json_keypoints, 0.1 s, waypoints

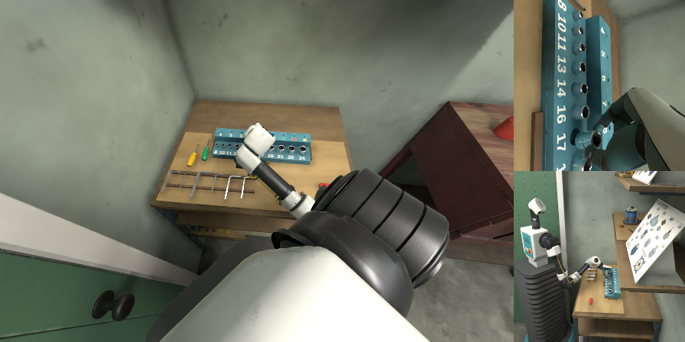R 424 -426 81, -3 -56 -83, 100 -5 0, 11, tips 15 28 124, 15 63 126, 6 45 62, -10 43 56, -22 42 51. Base. Head -43 55. Camera 43 -53 658, 42 -38 -82, -68 -74 0
{"arm": {"points": [427.6, -359.0, 180.4, 408.6, -425.1, 80.9, 439.3, -426.6, 80.8], "thumb": [15.3, 28.3, 124.2], "index": [15.4, 62.8, 125.8], "middle": [6.3, 45.3, 62.5], "ring": [-10.4, 43.2, 55.7], "little": [-21.9, 41.7, 51.0]}, "base": [0.0, 0.0, 0.000], "head": [-0.745, 0.966]}

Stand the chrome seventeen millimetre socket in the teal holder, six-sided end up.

{"arm": {"points": [427.6, -358.3, 180.1, 414.8, -424.6, 80.4, 434.8, -425.4, 80.3], "thumb": [16.3, 38.9, 121.1], "index": [16.9, 52.4, 122.9], "middle": [6.2, 44.6, 62.4], "ring": [-10.2, 42.7, 55.8], "little": [-21.2, 41.0, 51.2]}, "base": [0.0, 0.3, 0.000], "head": [-0.744, 0.964]}
